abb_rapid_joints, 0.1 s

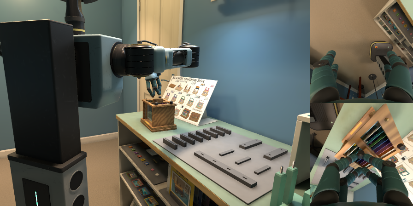R joints 94 30 -89 93 84 -104 63, 497 -143 1019, 6 -25 -97, 100 -1 6, 10, tips 19 -15 130, 19 11 130, -19 7 131, -19 -4 131. L joints -2 103 22 106 108 -104 111, 385 422 1132, 0 0 -100, 0 -100 0, 112, tips 19 66 131, 19 -66 131, -19 -66 131, -19 66 131. Torso joints 712. Base. Camera -537 -507 1203, 92 33 -21, 34 -94 2
T_ROB_R: MoveAbsJ [94.2,29.9,-89.4,93.2,84.2,-103.7,62.9], vmax, fine, tool0;
T_ROB_R: g_MoveTo 10.3;
T_ROB_R: Set_thumb [18.6,-15.2,130.3];
T_ROB_R: Set_index [18.6,11.3,130.2];
T_ROB_R: Set_middle [-18.6,6.9,130.6];
T_ROB_R: Set_ring [-18.6,-4.3,130.8];
T_ROB_L: MoveAbsJ [-2.4,103.2,21.5,105.9,108.3,-104.1,111.0], vmax, fine, tool0;
T_ROB_L: g_MoveTo 111.7;
T_ROB_L: Set_thumb [18.6,66.1,131.1];
T_ROB_L: Set_index [18.6,-66.1,131.0];
T_ROB_L: Set_middle [-18.6,-66.1,131.0];
T_ROB_L: Set_ring [-18.6,66.1,131.0];
Set_torso [711.6];
Set_base [0.0,0.0,0.0];

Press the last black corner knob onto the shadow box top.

T_ROB_R: MoveAbsJ [95.2,18.3,-92.1,80.6,80.0,-102.0,46.0], vmax, fine, tool0;
T_ROB_R: g_MoveTo 0.0;
T_ROB_R: Set_thumb [18.6,-8.2,127.8];
T_ROB_R: Set_index [18.6,0.1,126.0];
T_ROB_R: Set_middle [-18.6,-4.6,125.2];
T_ROB_R: Set_ring [-18.6,8.2,124.4];
T_ROB_L: MoveAbsJ [-2.4,103.2,21.6,105.8,108.5,-104.2,110.9], vmax, fine, tool0;
